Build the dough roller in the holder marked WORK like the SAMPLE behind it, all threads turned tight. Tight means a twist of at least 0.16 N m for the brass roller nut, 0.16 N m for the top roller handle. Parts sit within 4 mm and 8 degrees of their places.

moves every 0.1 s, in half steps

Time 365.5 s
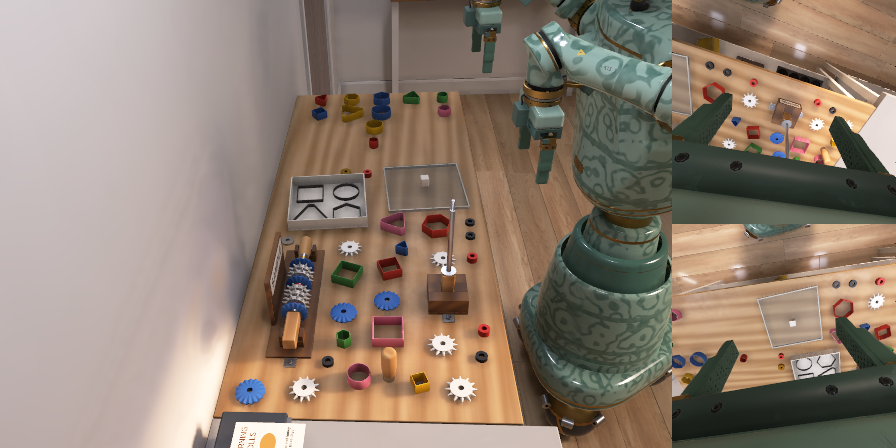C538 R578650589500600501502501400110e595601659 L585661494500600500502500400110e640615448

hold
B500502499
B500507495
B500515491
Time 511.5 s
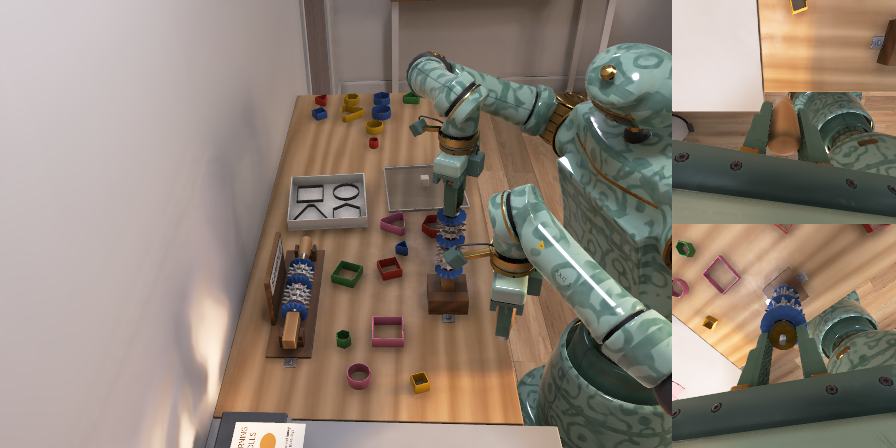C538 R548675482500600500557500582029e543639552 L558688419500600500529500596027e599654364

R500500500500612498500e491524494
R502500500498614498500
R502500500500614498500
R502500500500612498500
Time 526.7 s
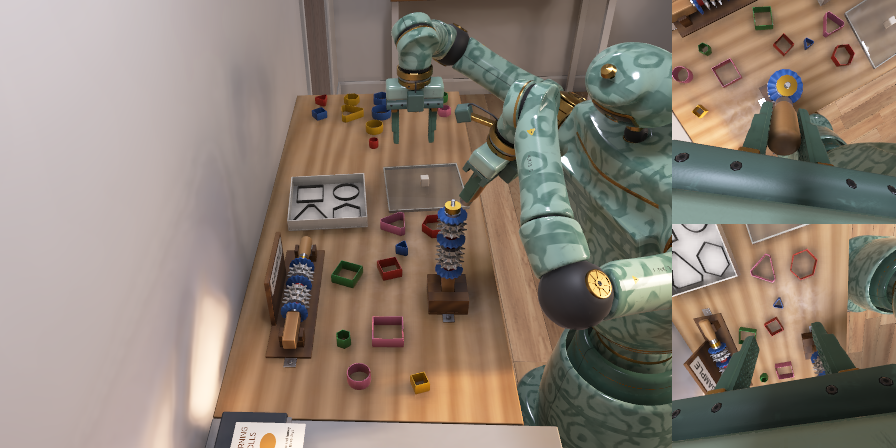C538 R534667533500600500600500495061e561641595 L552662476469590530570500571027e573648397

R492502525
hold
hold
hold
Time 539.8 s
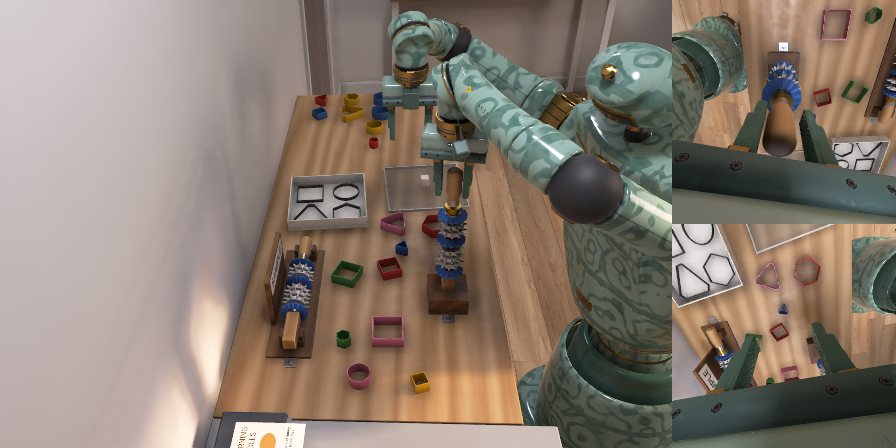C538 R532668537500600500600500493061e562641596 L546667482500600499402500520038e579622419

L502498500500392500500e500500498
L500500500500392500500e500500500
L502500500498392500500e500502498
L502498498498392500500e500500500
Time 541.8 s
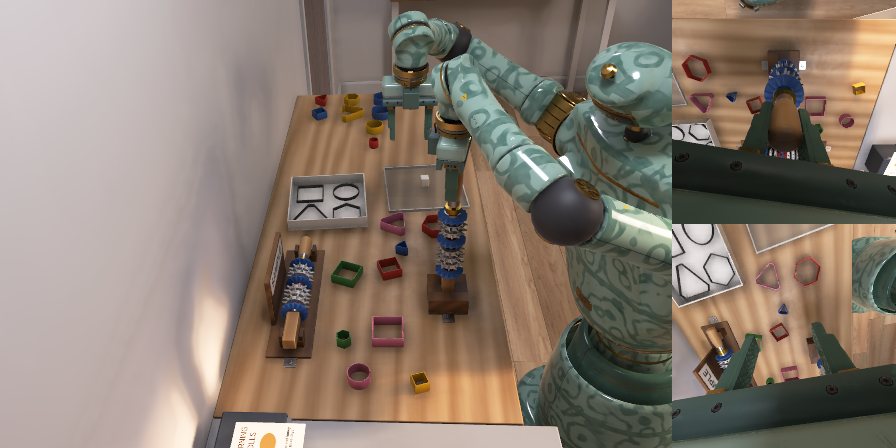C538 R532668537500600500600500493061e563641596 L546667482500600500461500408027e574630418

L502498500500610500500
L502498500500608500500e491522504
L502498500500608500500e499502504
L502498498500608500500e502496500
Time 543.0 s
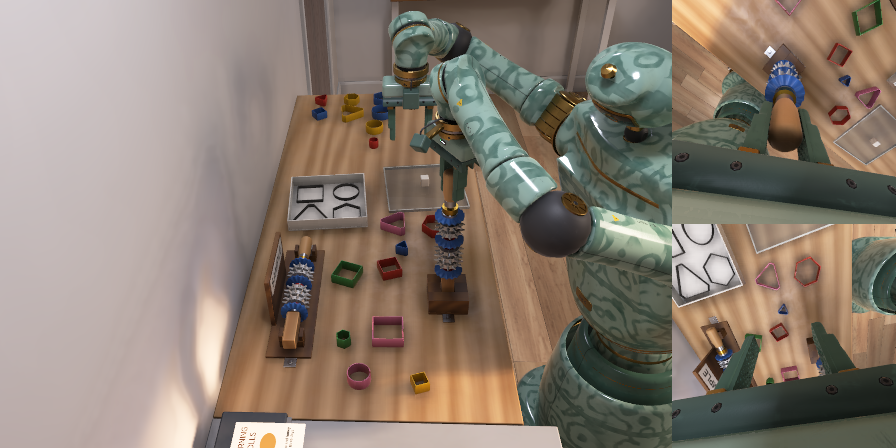C538 R532668537500600500600500493061e562641596 L546667482501600501467500594027e571636419

L502500500500610502500e501496504
L500500498500608500500e498502502
L500500498500610500500e498500500
L500500498500610500500e500498500
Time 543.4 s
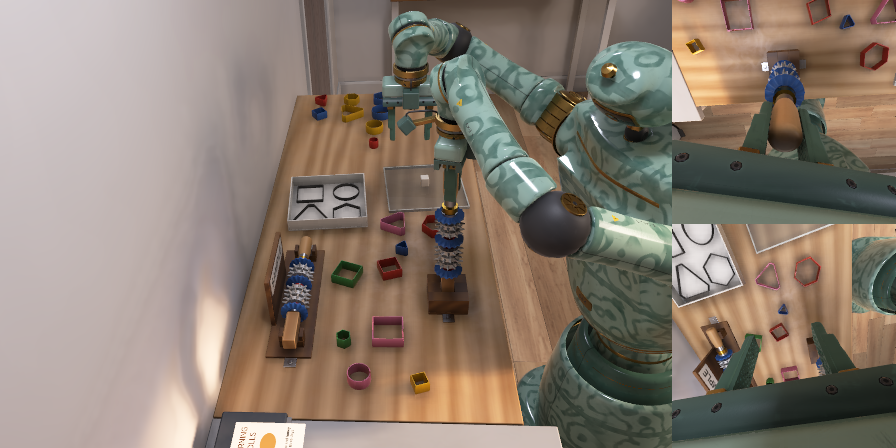C538 R532668537500600501600500493061e563641596 L546667482501600500545499589027e571636419

L502500500500608502500e498500500
L502500500500608502500e498500500
L500498500500610500500e500496500
L500498498500610500500e498500500
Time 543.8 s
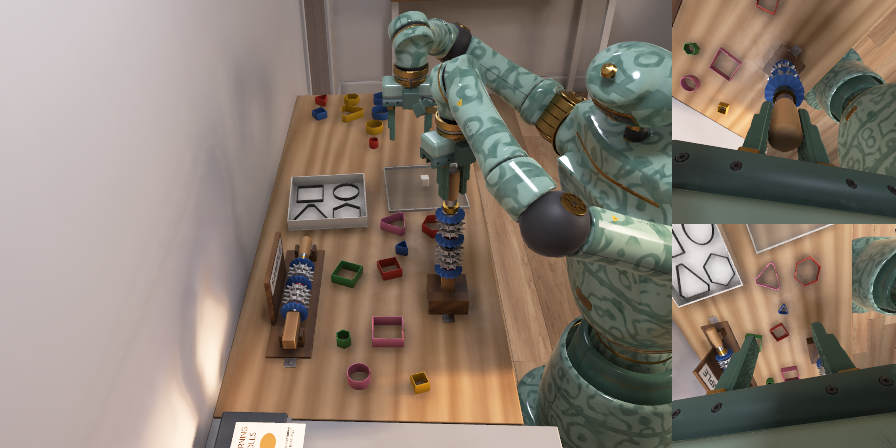C538 R532668537500600500600500493061e563641596 L546667482501600500595499530027e571636419

L502498498500600500500
L500498500500564500500
L500498500500518500511
L502498500500460500500
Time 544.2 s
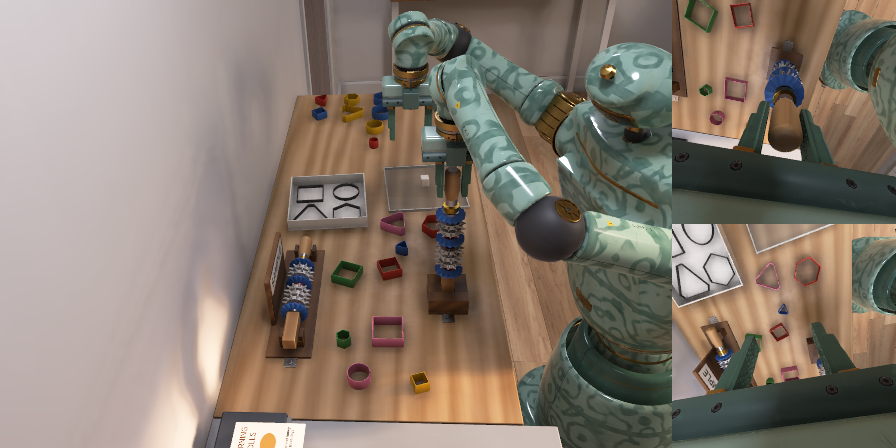C538 R532668537500600500600500493061e562641596 L546667482501600500600499497038e570638420

L502498500498414502500
L502500500498394502500
L502500500500392500500
L502500500500392500500
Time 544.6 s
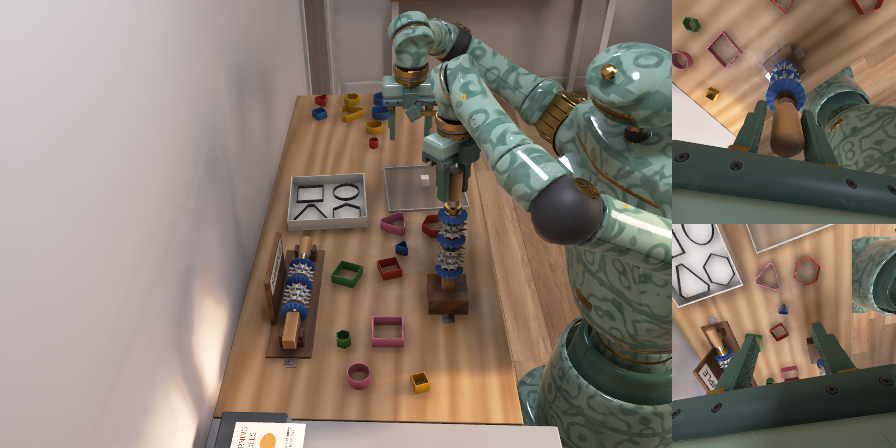C538 R533668537500600500600500493061e562641596 L546667482501600500575500567038e574630419

L500498498500392500500
L500498500500392502500
L502498500498392500500e520470504
L502498500498392500500e509486504
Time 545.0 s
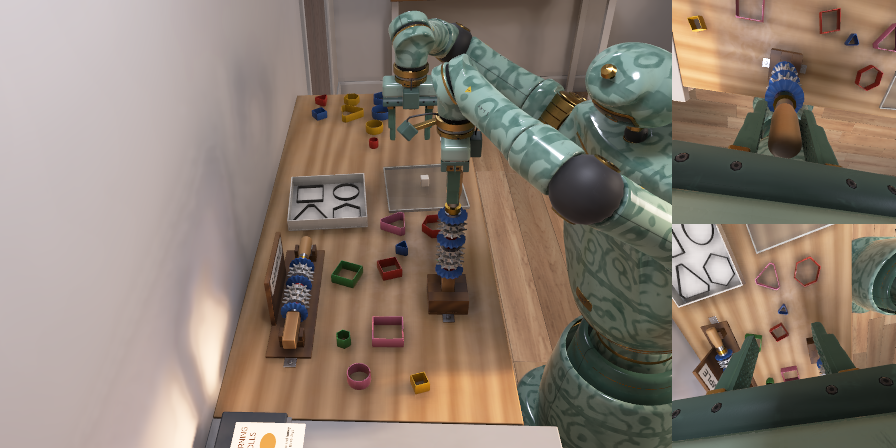C538 R533668537500600500600500493061e562641596 L546667482501600500504500600038e579622419

L500498500500392500500e502496500
L500500500500392502500e500500498
L502500498498392500500e500500500
L502498500498392500500e500500502
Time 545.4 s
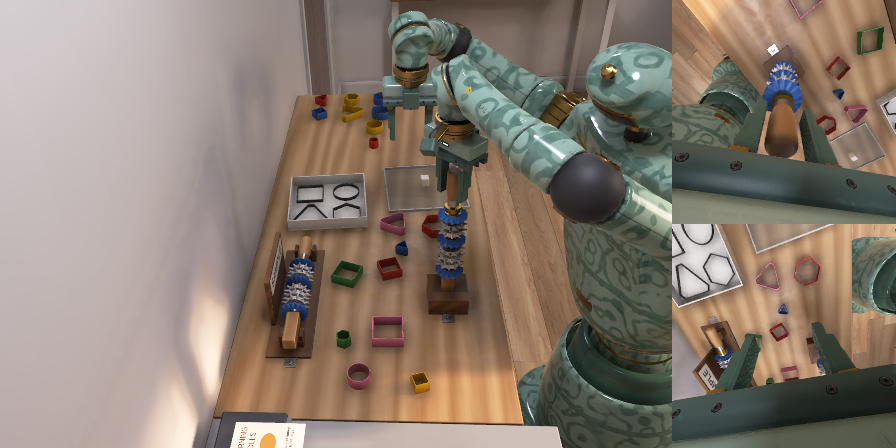C538 R532668537500600501600500493061e562641596 L546667482501600500431500572038e579621419

L502498500498392500500e500500500
L502500500498392500500e500502500
L502500498500392500500
L500498500500392500500
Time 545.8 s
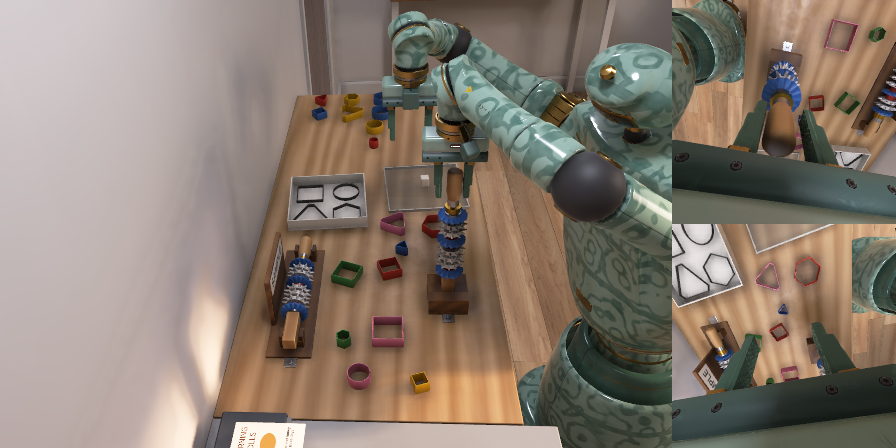C538 R532668537500600501600500493061e562641596 L546667482500600500400500501038e579621419

L502496500498392500500
L502500500498392500500
L500500500498392500500
L500498500498392500500
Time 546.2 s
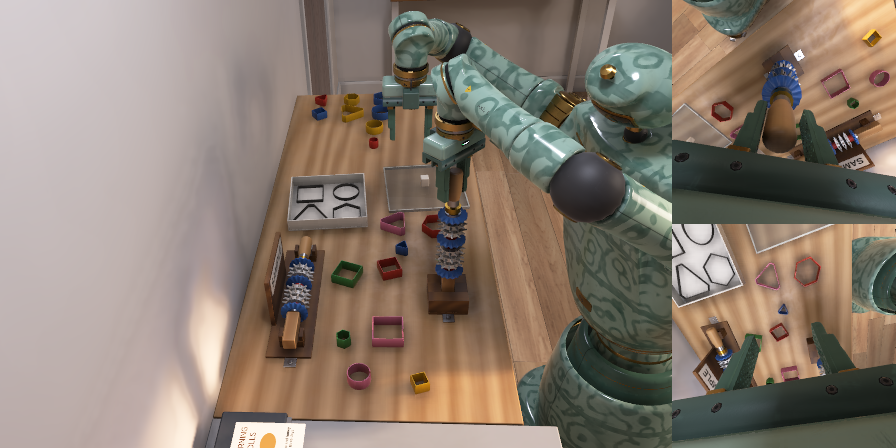C538 R533668537500600500600500493061e562641596 L546667482501600500429500429038e579621419

L502500500500392500500
L502500500500392502500
L502498498498392502500
L502498498498392500500
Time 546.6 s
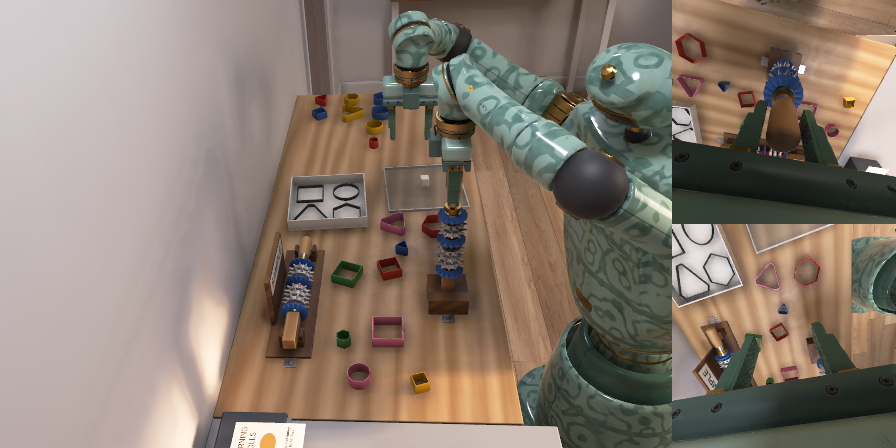C538 R533668537500600500600500493061e562641596 L546667482500600499501499400038e580620419

L500500500500398500500
L500498500500434500500
L502498500
hold
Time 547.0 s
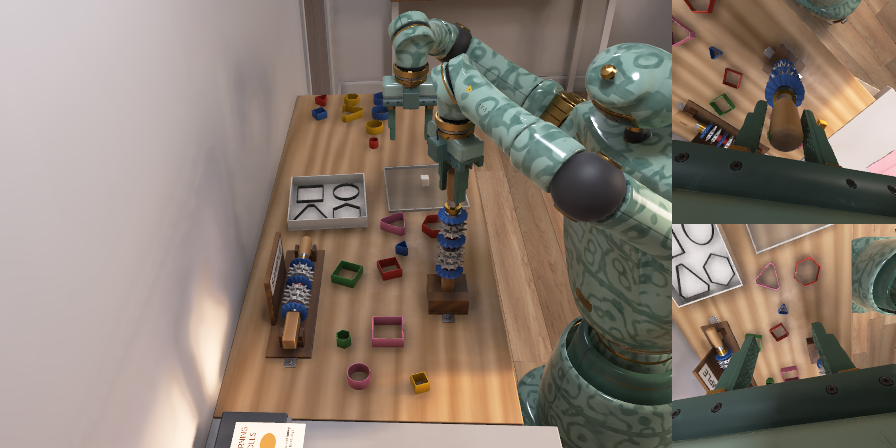C538 R533668537500600500600500493061e562641596 L546667482500600500539500408038e579621419

hold
L502498500500544500485
L502498500502588500500
L502500500502608500500e469552493
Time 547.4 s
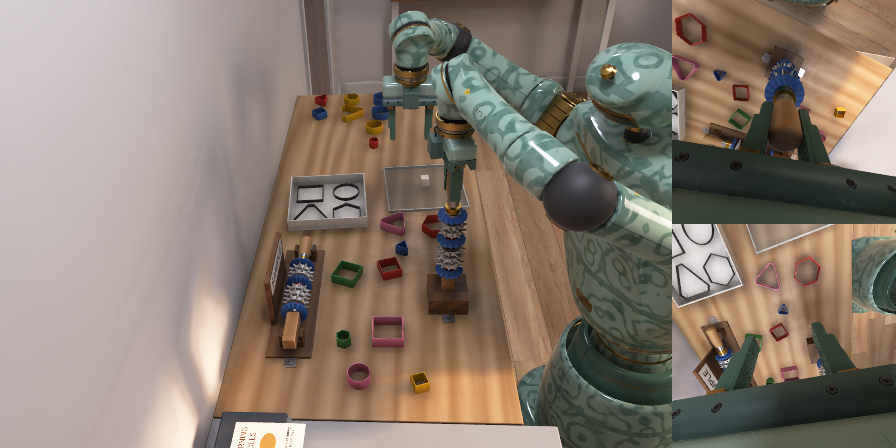C538 R533668537500600500600500493061e562641596 L546667482500600500499500400027e577625419

L502500498502610500494
L502500500500608500500
L502500500500608500494
L502500500500608500500e489524504
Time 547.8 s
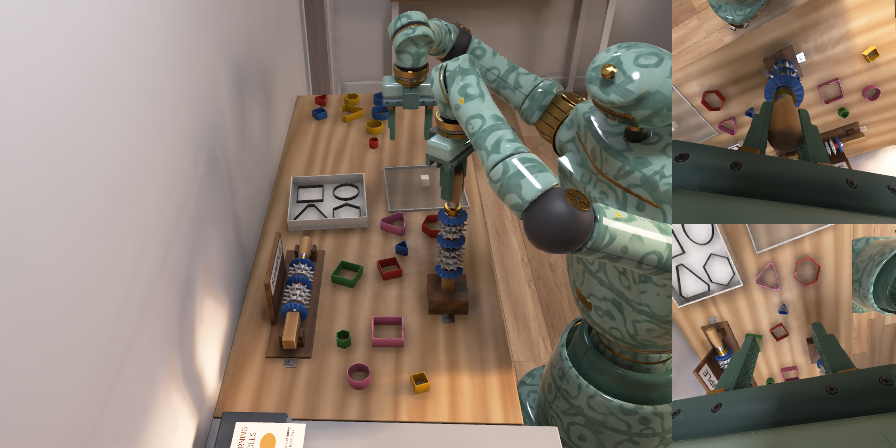C538 R532668537500600500600500493061e562641596 L546667482500600500427500431027e572634419

L502500498500608500500e498506502
L502500498500608500500e498504502
L500500498500608500500e499500504
L500500500500608500500e498500502
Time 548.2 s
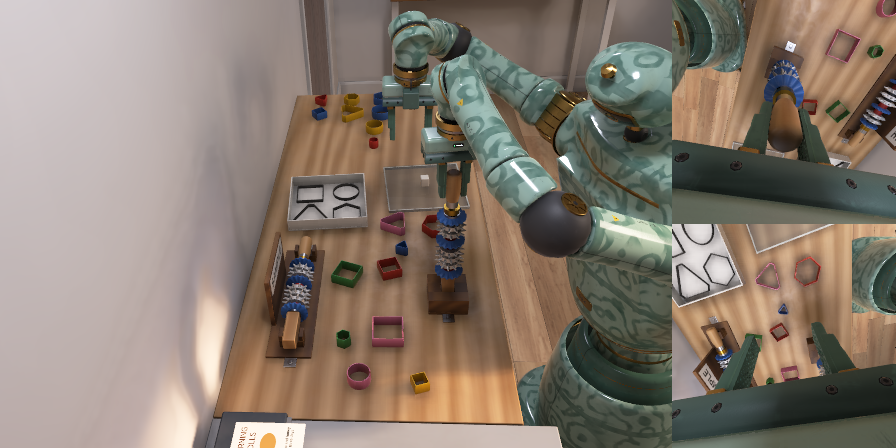C538 R532668537500600500600500493061e563641596 L546667482500600500400500503027e571636419

L502500500500608500500e500498502
L502500500500608500500e500498500
L500500498500608500500e498502502
L500500498500608500500e500500500
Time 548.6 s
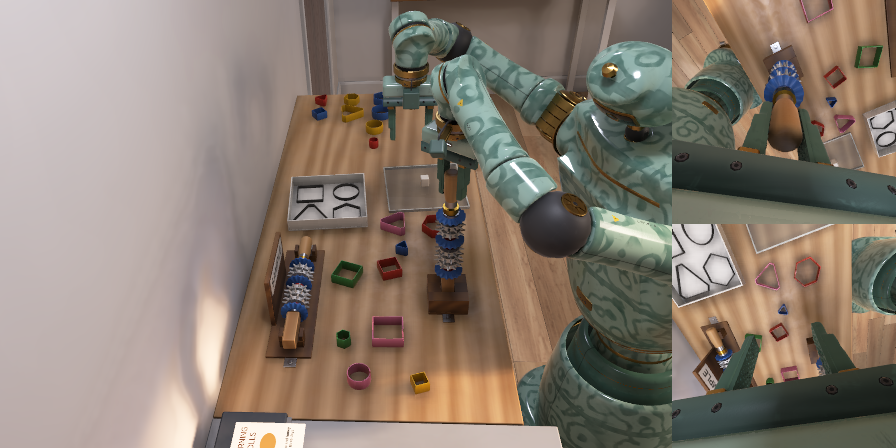C538 R533668537500600500600500493061e563641596 L546667482500600500432500574027e571636419

L500500498500608500500e500496502
L502500500500608500500e500500500
L502500500500608502500e500500500
L500500500500608500500e500498500
